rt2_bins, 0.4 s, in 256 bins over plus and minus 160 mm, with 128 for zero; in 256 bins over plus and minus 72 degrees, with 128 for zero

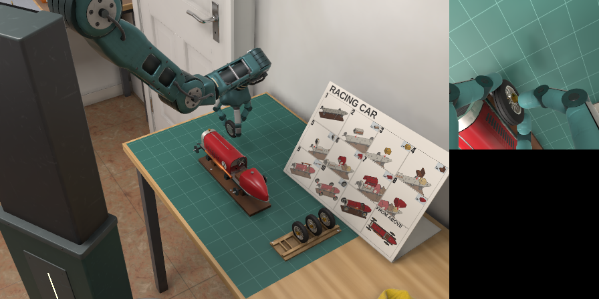R 536 -80 103, 6 -2 -100, 5 -100 3, 36, tips 0 -38 152, 2 1 140, -34 20 152. Base. Camera -577 -641 997, 69 37 -62, 47 -88 -2

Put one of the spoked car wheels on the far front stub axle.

0 127 134 105 130 132 126 218 128 128 128 128 128 128 128 128 128 128 128 128
